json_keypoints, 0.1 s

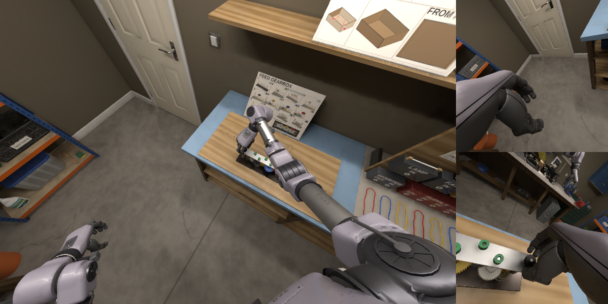R 530 -320 126, 1 0 -100, -21 98 0, 31, tips 14 24 125, 23 70 125, 5 70 126, -11 40 66, -27 38 59. L 441 389 206, 0 0 -100, -100 0 0, 44, tips 15 -18 124, 23 -76 126, 5 -76 125, -13 -76 122, -34 -77 109. Base. Head -29 62. Camera 216 -32 871, 41 -23 -88, -49 -87 0
{"right": {"points": [529.6, -319.4, 245.6, 535.6, -344.5, 125.6, 524.9, -294.5, 125.5], "thumb": [14.4, 23.8, 124.8], "index": [22.6, 70.2, 125.3], "middle": [5.0, 69.7, 125.6], "ring": [-11.3, 40.1, 65.8], "little": [-27.1, 37.9, 58.9]}, "left": {"points": [440.6, 389.0, 326.4, 408.8, 389.4, 206.4, 472.5, 389.3, 206.4], "thumb": [14.8, -17.5, 124.3], "index": [23.1, -76.4, 125.6], "middle": [5.0, -76.0, 125.2], "ring": [-13.4, -76.2, 121.7], "little": [-34.3, -76.9, 109.5]}, "base": [0.0, 0.0, 0.000], "head": [-0.512, 1.081]}

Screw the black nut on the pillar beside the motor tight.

{"right": {"points": [530.5, -318.8, 245.6, 535.2, -340.6, 125.5, 526.3, -296.6, 125.6], "thumb": [15.4, 29.3, 124.8], "index": [22.6, 66.7, 125.3], "middle": [5.0, 65.7, 125.6], "ring": [-11.5, 40.2, 65.7], "little": [-27.4, 37.9, 58.2]}, "left": {"points": [440.6, 389.1, 326.4, 408.6, 389.4, 206.4, 472.6, 389.4, 206.4], "thumb": [14.4, -16.9, 124.1], "index": [23.5, -76.4, 125.7], "ring": [-13.6, -76.0, 121.7], "little": [-34.7, -76.6, 109.5]}, "head": [-0.510, 1.079]}
